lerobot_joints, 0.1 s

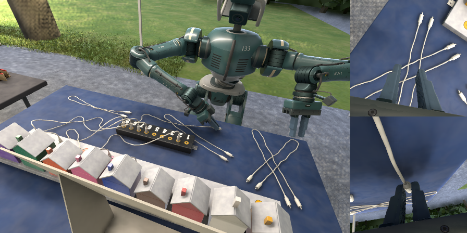R joints 88 39 -110 115 104 -29 145, 365 12 34, -6 71 -70, -100 -10 -1, 11. L joints 112 63 -103 120 77 -85 78, 466 290 171, 41 15 -90, 35 -94 0, 24. Torso joints 260. Base. Camera 1067 -26 597, -77 -19 -62, -29 96 7
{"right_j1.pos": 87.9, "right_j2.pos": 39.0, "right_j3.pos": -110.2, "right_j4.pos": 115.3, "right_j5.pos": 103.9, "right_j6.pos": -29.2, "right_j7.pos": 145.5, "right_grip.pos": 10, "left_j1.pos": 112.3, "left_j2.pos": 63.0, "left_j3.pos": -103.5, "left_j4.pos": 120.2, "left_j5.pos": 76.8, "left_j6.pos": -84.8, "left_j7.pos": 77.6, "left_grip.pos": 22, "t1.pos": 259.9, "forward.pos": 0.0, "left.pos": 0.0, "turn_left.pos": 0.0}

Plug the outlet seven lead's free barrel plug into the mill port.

{"right_j1.pos": 95.2, "right_j2.pos": 36.7, "right_j3.pos": -108.3, "right_j4.pos": 115.7, "right_j5.pos": 108.1, "right_j6.pos": -37.8, "right_j7.pos": 147.6, "right_grip.pos": 0, "left_j1.pos": 112.4, "left_j2.pos": 63.1, "left_j3.pos": -103.4, "left_j4.pos": 120.2, "left_j5.pos": 76.9, "left_j6.pos": -84.8, "left_j7.pos": 77.5, "left_grip.pos": 22, "t1.pos": 259.0, "forward.pos": 0.1, "left.pos": 0.0, "turn_left.pos": 0.0}
